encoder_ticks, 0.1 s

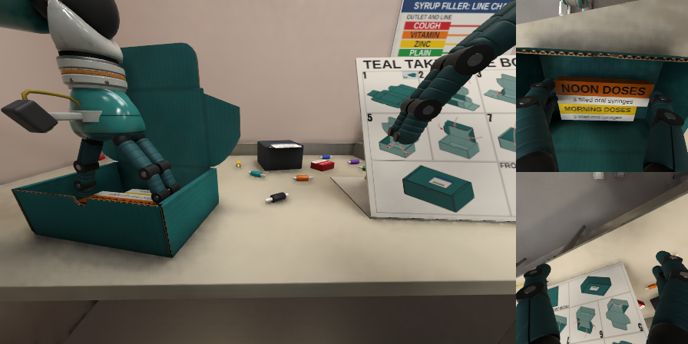R joints 125 66 -87 127 103 -78 -3, 389 -111 147, 13 1 -99, 1 100 1, 126, tips 0 -83 141, 12 82 142, -12 81 142. L joints 58 94 -40 136 -88 84 160, 334 306 43, -1 0 -100, -19 98 1, 126, tips 0 78 144, 12 -73 146, -12 -73 146. Torso joints 440. Base. Head 22 19. Camera 191 35 162, 88 35 -32, 37 -93 0
3470,2794,1059,3492,3223,1158,2017,126,0,-83,141,12,82,142,-12,81,142,2707,3121,1589,3596,1052,3004,3871,126,0,78,144,12,-73,146,-12,-73,146,440,0,0,2048,2297,2260

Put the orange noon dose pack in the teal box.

3470,2794,1059,3492,3222,1158,2017,126,0,-84,140,12,82,142,-12,81,142,2700,3113,1557,3597,1017,2981,3875,119,0,60,150,12,-59,150,-12,-59,150,441,0,0,2048,2295,2260
